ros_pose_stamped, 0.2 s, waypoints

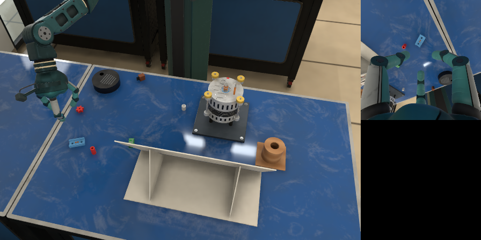R 568 329 186, 0 0 -100, -35 -94 0, 56, tips 0 -36 152, 31 18 152, -31 18 153. Base. Camera 614 1116 981, -33 -53 -78, -84 54 -1
pose: {position: {x: 0.5683, y: 0.3290, z: 0.1864}, orientation: {x: -0.984, y: 0.176, z: 0.000, w: 0.000}}
gripper: {position: 0.0556}
thumb: {thumb_x: 0.0000, thumb_y: -0.0360, thumb_z: 0.1523}
index: {index_x: 0.0315, index_y: 0.0182, index_z: 0.1524}
middle: {middle_x: -0.0312, middle_y: 0.0180, middle_z: 0.1525}
base: {forward: 0.0000, left: 0.0000, turn_left: 0.000}

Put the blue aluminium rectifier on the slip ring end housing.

pose: {position: {x: 0.5682, y: 0.3284, z: 0.1867}, orientation: {x: -0.984, y: 0.176, z: 0.000, w: 0.000}}
gripper: {position: 0.0555}
index: {index_x: 0.0316, index_y: 0.0182, index_z: 0.1524}
middle: {middle_x: -0.0311, middle_y: 0.0179, middle_z: 0.1525}
